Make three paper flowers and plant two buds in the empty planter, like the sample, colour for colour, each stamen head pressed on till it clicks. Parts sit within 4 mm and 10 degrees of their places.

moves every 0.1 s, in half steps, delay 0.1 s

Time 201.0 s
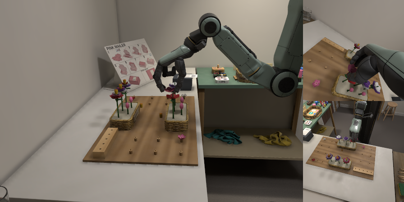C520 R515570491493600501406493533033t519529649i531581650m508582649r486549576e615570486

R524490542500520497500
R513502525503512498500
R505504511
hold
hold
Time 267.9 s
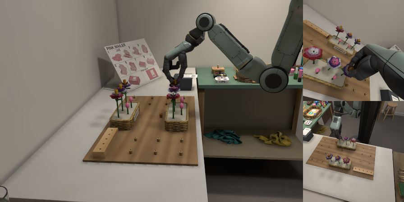C520 R523575529500600500403500525007t520543649i531570651m508569651r487548580e614570497

Rt499500499i500493499m500494499
Rt500502499i500497499m500498499
R500498503503498500500t500504499r500500498
R498494504507498503500m500500499r500501497
R499494506507500503500r500500497
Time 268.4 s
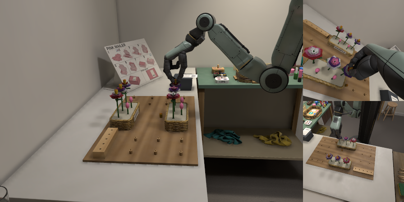C520 R522574530499600502403499524005t520543649i531568650m508567650r487548578e615570496

R499496506506500501500r500500498
R500496503
R500498500501500502500
R500500500
hold
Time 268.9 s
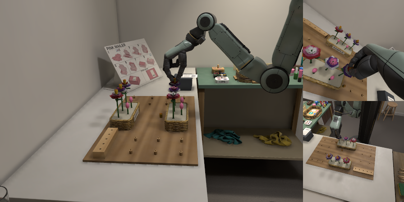C520 R522574531498600505403497524005t520544649i531568650m508568650r487548576e615570496

hold
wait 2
R500506500
R500510500
hold
R500502500
